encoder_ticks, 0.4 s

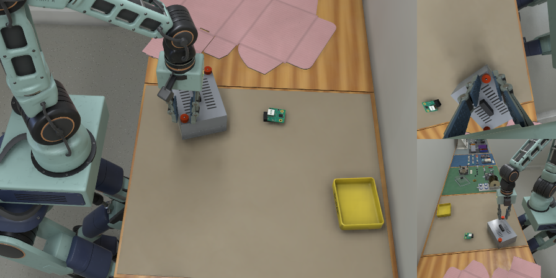R joints -33 -5 -12 136 -2 49 114, 302 98 90, 0 0 -100, -100 4 0, 30. Torso joints 238. Base. Camera 417 -712 1176, -4 56 -82, 100 6 -1
1672,1988,1906,3593,2029,2610,3346,30,238,0,0,2048

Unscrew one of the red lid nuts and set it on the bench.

1672,1987,1905,3594,2031,2609,3342,0,238,0,0,2048
